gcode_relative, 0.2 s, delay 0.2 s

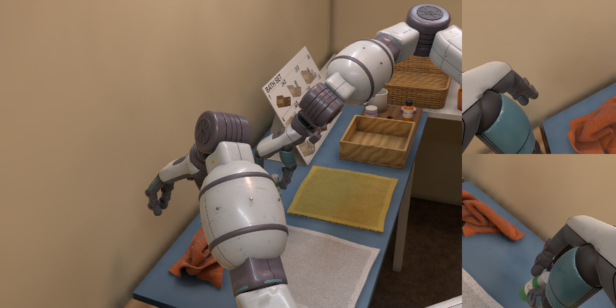R 734 -94 949, 0 1 -100, 99 14 0, 19, tips 21 38 153, 30 77 154, 6 78 155. L 837 185 1034, 0 0 -100, -100 0 0, 119, tips 22 14 152, 30 -130 154, 6 -130 154. Camera 342 943 1693, 38 -77 -50, -91 -40 -8

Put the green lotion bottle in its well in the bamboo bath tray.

T1 G91 G1 X-18.3 Y-35.7 Z0.8 A-0.2 B0.0 C-0.7 S3.8
T2 G91 G1 X0.0 Y0.1 Z0.0
